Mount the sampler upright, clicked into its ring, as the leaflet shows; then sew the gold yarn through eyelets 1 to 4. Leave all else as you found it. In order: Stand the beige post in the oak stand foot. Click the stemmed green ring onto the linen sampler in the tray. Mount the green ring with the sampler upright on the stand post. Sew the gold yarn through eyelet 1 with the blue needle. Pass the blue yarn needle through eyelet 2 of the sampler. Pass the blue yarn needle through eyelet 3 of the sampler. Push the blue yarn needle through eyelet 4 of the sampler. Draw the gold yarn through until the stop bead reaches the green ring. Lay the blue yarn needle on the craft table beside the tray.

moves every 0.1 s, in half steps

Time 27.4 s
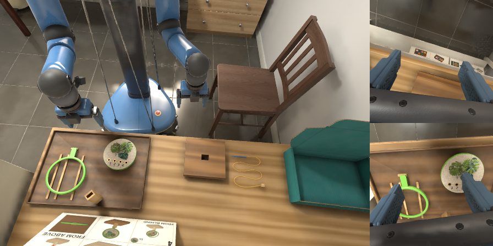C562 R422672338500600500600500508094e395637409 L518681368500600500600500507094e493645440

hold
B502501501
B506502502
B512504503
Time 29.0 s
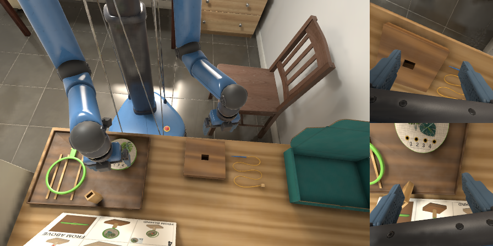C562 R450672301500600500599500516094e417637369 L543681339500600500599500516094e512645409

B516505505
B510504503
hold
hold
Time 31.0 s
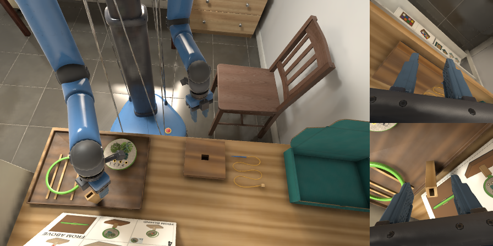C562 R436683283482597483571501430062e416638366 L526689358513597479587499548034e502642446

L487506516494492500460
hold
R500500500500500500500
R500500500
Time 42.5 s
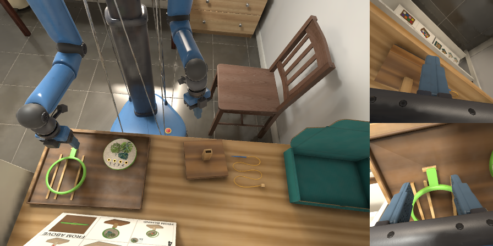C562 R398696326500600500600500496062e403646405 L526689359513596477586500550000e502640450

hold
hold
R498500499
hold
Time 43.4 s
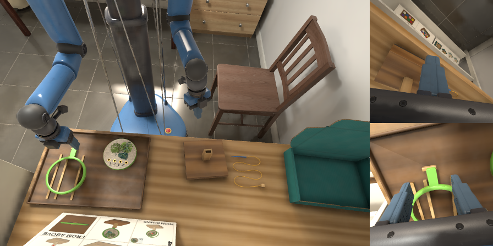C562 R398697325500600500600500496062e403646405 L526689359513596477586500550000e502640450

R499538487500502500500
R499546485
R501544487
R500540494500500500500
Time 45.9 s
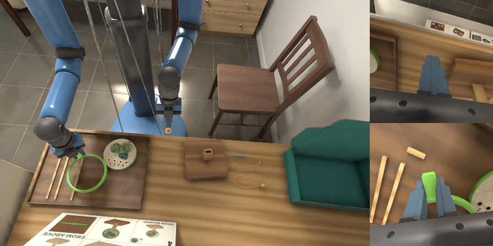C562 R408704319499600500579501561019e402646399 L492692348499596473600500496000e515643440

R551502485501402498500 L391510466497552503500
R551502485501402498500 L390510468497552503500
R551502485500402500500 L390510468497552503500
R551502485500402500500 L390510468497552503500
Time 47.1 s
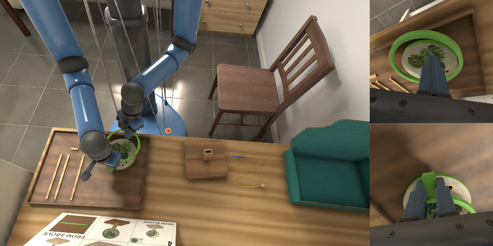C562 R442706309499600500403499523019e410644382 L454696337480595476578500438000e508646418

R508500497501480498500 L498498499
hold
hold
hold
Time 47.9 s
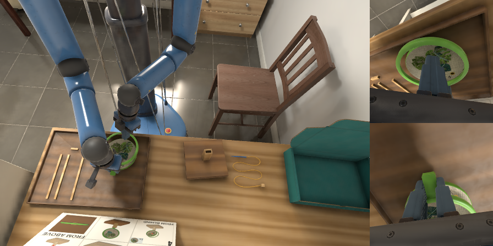C562 R442707304500600500401500515019e412643378 L450700337480595476579500438000e507646417

R495516479 L471532504
R499518491 L486530503
R501518498 L497528503
R502514501 L501520503
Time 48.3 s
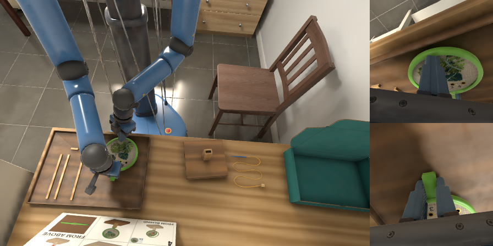C562 R442711301500600500401500515019e412642375 L446707338481595476579500438000e506646415

R500512500 L502514501
R500514500 L500512500
R500518500 L500516500
R500518500 L501518498
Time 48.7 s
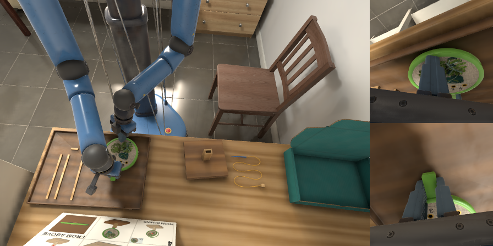C562 R442712301500600500401500514019e413641374 L446708338481595475579500438000e506646415

R500522500 L503520499
hold
hold
R498510499 L505492504
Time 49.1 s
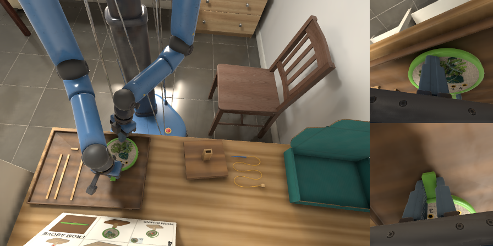C562 R442712301500600499401500514019e413641374 L445708338481595475579499438000e506646415

R497500501 L512466513
R499496502 L528442532
R500492500 L547438555499500502540
R501474503498502499500 L555438551500498506540
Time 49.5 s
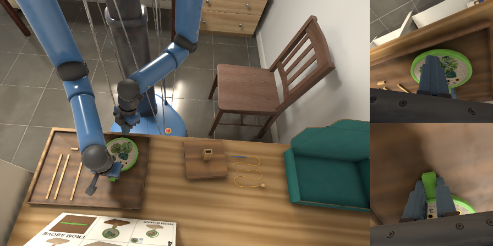C562 R442712301500600500401500515019e412642375 L452698345481595476579500438000e512646423

R505454504499508497500 L559438529504494512540
R513452501497524490500 L564440490507492520540
R524458494492544482500 L565440454508488529538
R531462493490564475500 L565440442509486531500
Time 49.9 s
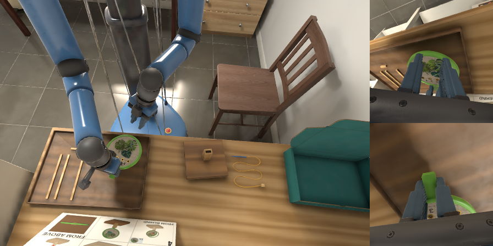C562 R445701301507600495406509533019e411643378 L465684344467592478581515444036e513645430

R537462493489574468500 L565438442509486531500
R541462494492578465500 L567436442507486533500
R540460496496578460500 L567436442502486533500
R541460494500576457500 L566436440496488533500
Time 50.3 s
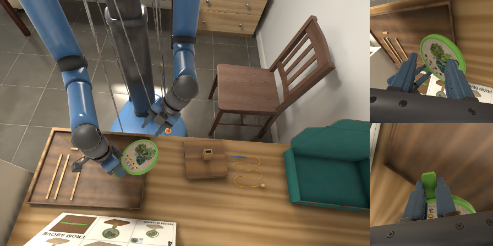C562 R453693300526594479446532578019e408645385 L480670331447582478580539453046e508646421

R541460494503574454500 L565436437491488533500
R539460494509572450500 L563438430487488534500
R539460494512570447500 L557440424481488533500
R539458494515568444500 L551442417479490537500
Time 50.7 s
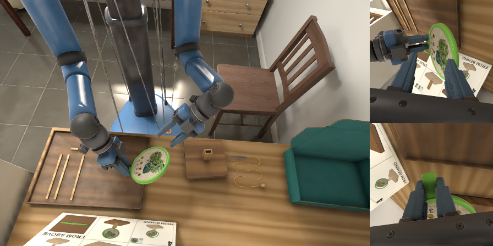C562 R463684298544583465509535593019e406646392 L495656316430562465571554455046e512645409

R536458497518564443500 L541446415480492540500
R536458497521562440500 L520462426484494530500
R534462496521556441500 L500482444490496520500
R520476497512534464500 L493494469494496510500
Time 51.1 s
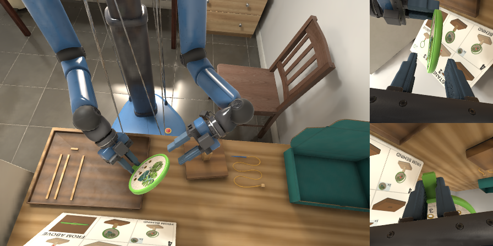C562 R471675297557566452561505579019e403646398 L500648300420540456559564451046e517643398

L495498492497498503500
R500498500501502498500
hold
R500498500
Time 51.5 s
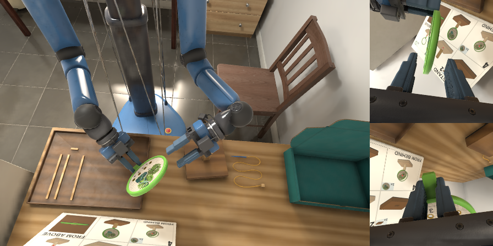C562 R471674297558564450565500576019e403646398 L499647299420538454559564450046e517643398

hold
B499505500
B496513500
B493522501
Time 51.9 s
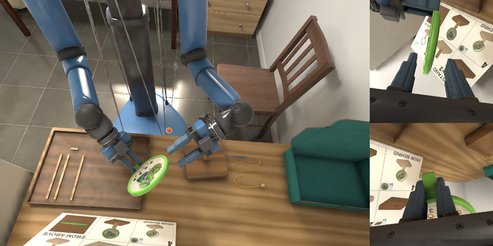C562 R473674298558564450565500576019e405646399 L501648299420539454559564451046e519643399

B491529501
R509498505 B489536501
B487541502
B486544502
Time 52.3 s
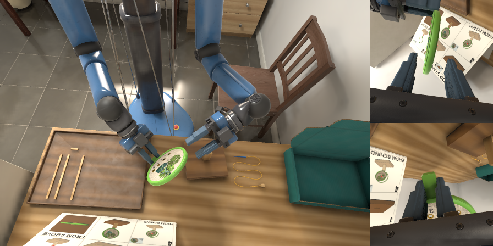C562 R488674306558564451565500576019e420646406 L517648307420538454559564451046e534643406

B486544501
B487543501
B488540501
B489536501
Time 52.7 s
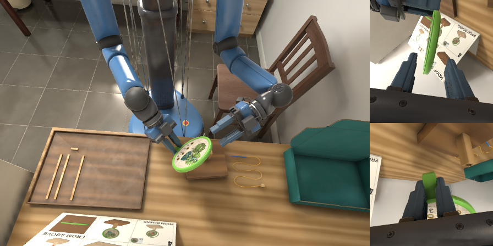C562 R507674315558564451564500577019e438646416 L535647317420538454559564451046e552643416

B491530501
B493522501
B496513501
B498505500
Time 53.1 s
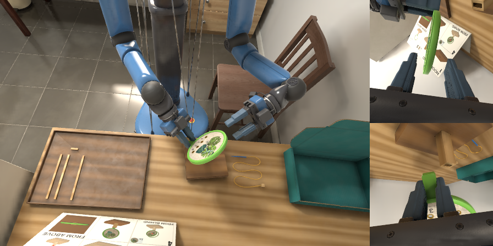C562 R518674321558564451564501577019e448646420 L546648323420538453559564451046e562643421

hold
hold
hold
hold
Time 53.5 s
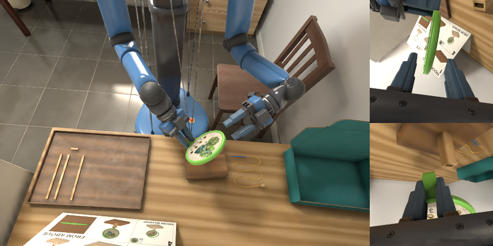C562 R516674320559564451564500577019e447646421 L544648322420539454559564451046e561643421

hold
hold
hold
hold
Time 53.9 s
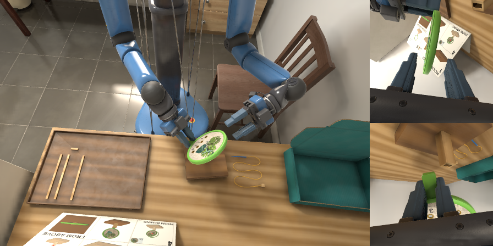C562 R517674321559564451564500577019e448646421 L546648322420538454559564451046e562643421

hold
L486506492500500500484
L474512485498502499500
L469514481
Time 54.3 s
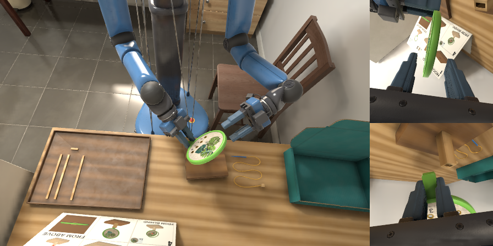C562 R517674321559564451564500577019e448646421 L542649320420538454559564450046e561643421

L471514482
L480508490
hold
L499500502
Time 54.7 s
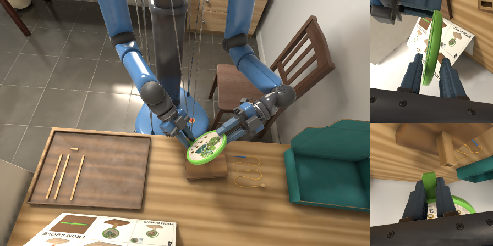C562 R517674320559564451564500577019e448646421 L538651318420538454559563450030e560643420

L502500501499500502470
hold
hold
hold
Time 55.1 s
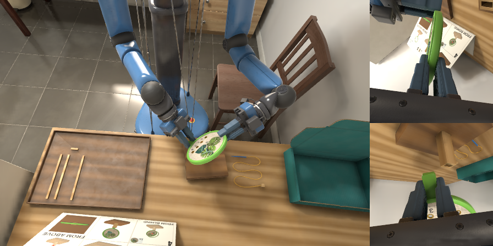C562 R517674320558565451564500577019e448646421 L538651318419538454558564450014e560643420

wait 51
L502498501
hold
hold
hold
hold
hold
hold
hold
hold
hold
hold
hold
hold
hold
hold
hold
hold
hold
hold
hold
hold
hold
hold
hold
R499500502500500500521
hold
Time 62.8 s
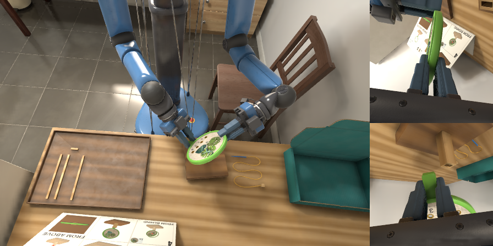C562 R517674321558565451564500577019e448646421 L538651318420538454558564450014e560643420

hold
L500498500
hold
hold
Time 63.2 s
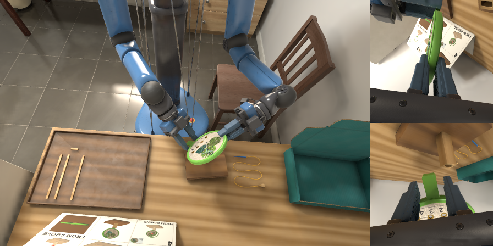C562 R517674321558565451564500577040e448646421 L538651318420538454559564450014e560643420

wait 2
R497496501
R484480513
R469464529501502496496 L501498503497504497500
R481464531514512482500 L509496506480524486500
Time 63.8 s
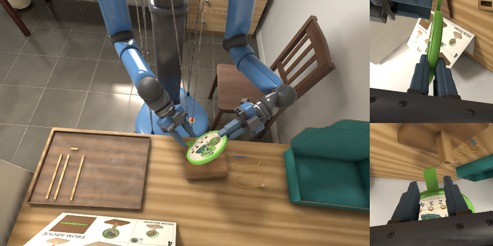C562 R513670324559564451565499576040e446646424 L538651318419538455559563449014e560643419

R506474524528526462500 L517492507459546473500
R522482515535536449500 L524490505451558467500
R530486512539538445500 L526492506448562468500
R532488511545538442500 L525492508448564473500
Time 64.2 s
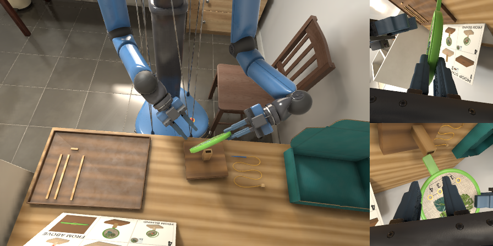C562 R517665328567555450573458553036e444646429 L543649320414545475540526412014e566638408

R532488511545536441500 L523492507451562478500
R532486506545536441500 L515492506467540487500
R530486501544534444500
R518490499529520464500
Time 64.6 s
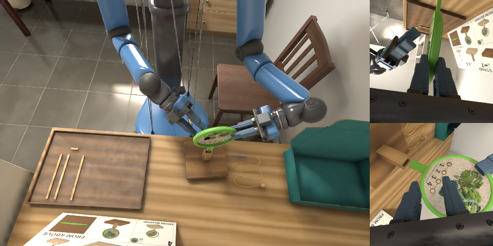C562 R524662329575541448554417512036e443646430 L546648321414550489512500401014e569634400

R506496500510506487500 L499500502500500500500
R500498500501502498500 L500500500
R500500500
R500500500
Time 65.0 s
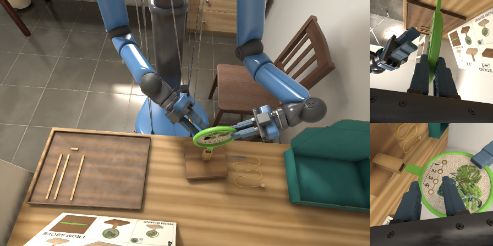C562 R525662329575539447550413506036e443646430 L546648321414550490512500401014e569634400

hold
hold
hold
R499498502
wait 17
L499504497
L497510497499498502500
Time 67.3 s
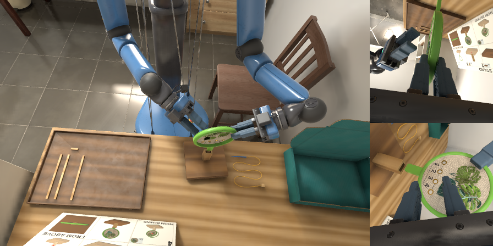C562 R525662329575539447550414506036e443646430 L546648321414550490512500401014e569634400

L497518497
L498524499
L500526500
L500528500
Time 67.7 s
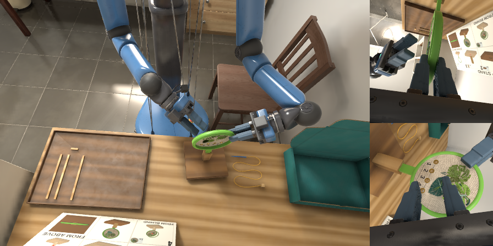C562 R525662329575539447550414506036e443646430 L546653320414549489513500401014e568635401

L500526500
L500524500
L500514500
hold
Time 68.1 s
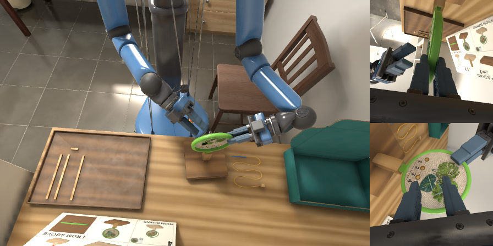C562 R525662329575539447550414506036e443646430 L546658320414549489513500401014e568635401

hold
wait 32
L500500500500500500528
hold
hold
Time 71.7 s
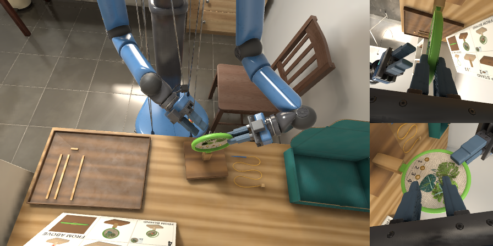C562 R525662329575539447550414506036e443646430 L546658320414549489513500401014e568635401

hold
hold
L499500502
hold
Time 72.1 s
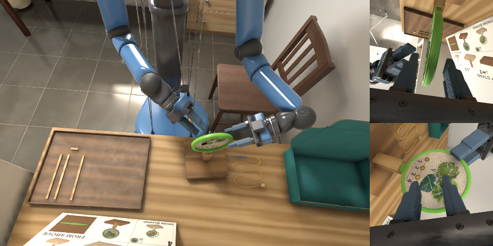C562 R525662329575539447550414506036e443646430 L546659320414549489513500401042e568635402

hold
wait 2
L508496501502498501500
L533486504507494499500
L552486510519484497500
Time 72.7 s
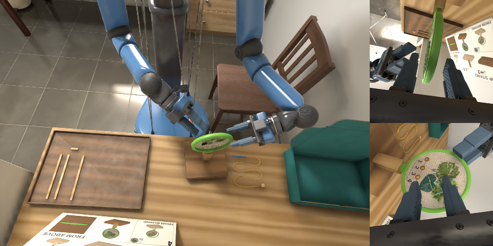C562 R525662329575539447550413506036e443646430 L549657321414550488515502401042e569635402

R502500501 L545510516542466493500
L533534520561452488500
R499500502 L525544519566444485500
L522546515566442485500
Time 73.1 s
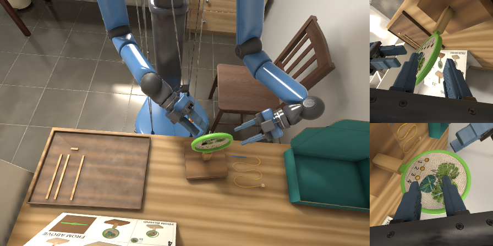C562 R525662329575539447550414506036e443646430 L557663324424562483548537420042e569637406

L520548514564442487500
L521548513560440485500
L522548511558436484500
L520548508554434483500
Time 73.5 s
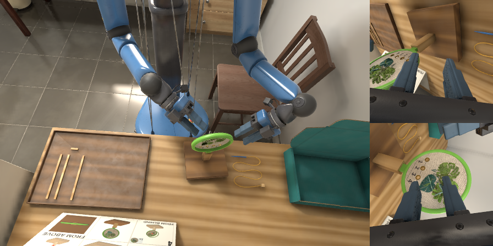C562 R525662329575539447550413506036e443646430 L562674327439578484579556474042e567639410

L519550506549432481500
L519550506545430479500
L520548504540426480500
L523546503537424478500
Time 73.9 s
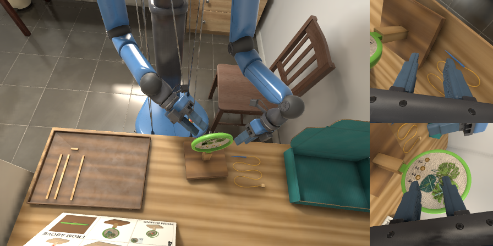C562 R525662329575539447550414506036e443646430 L567685328460591486583542538042e564640412

L522546500532424478500
L521546496528422479500
L523544490526420478500
L523540486522418477500
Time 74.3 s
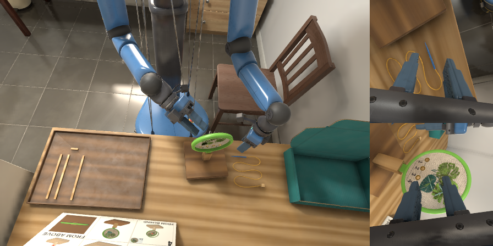C562 R525662329575539447550414506036e443646430 L572695327483598491549516586042e561640410

L523538486520418476500
L520534488517430479500
L512516492509462488500
L503504499503488497500
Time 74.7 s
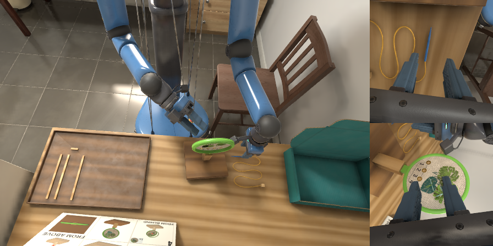C562 R525662329575539447550414506036e443646430 L576702325499600499506501600042e561637403

hold
hold
L500498500
L501500498500500500476
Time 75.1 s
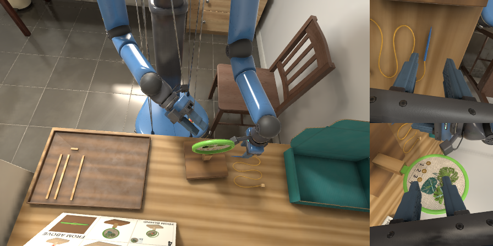C562 R525662329575539447550414506036e443646430 L576702325500600500504500600042e560637403

L509512495500502500500
L522530489
L527538487500502500500
L524538488501502498500
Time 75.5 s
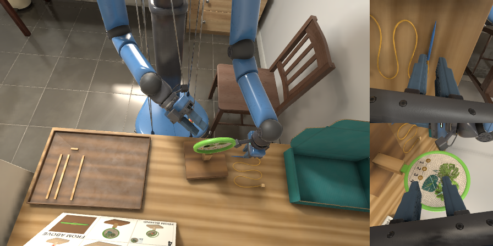C562 R525662329575539447550413506036e443646430 L579707323500600499506501600018e562635400

L514534493
L506528496
L502518501500500500500
L499506502
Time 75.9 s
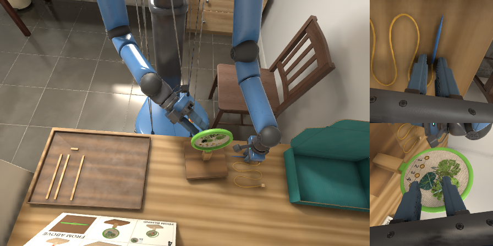C562 R525662329575539447550414506036e443646430 L581714322500600500506500600018e564633397

hold
L500500500500500500482
hold
hold
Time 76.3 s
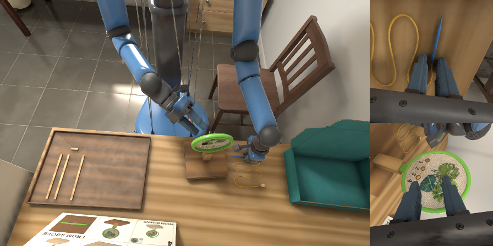C562 R525662329575539447550414506036e443646430 L581714322500600500506500600018e564633397

hold
hold
hold
hold
hold
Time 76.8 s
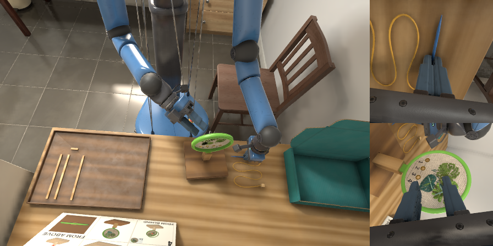C562 R525662329575539447550414506036e443646430 L581714322500600500506500600003e564633397

R531522508510484508500 L500472500
R560542517518468514500 L501442498499504502500
R568546514516470513500 L500428489497516512500
R562542506512480509500 L497424480497530525500
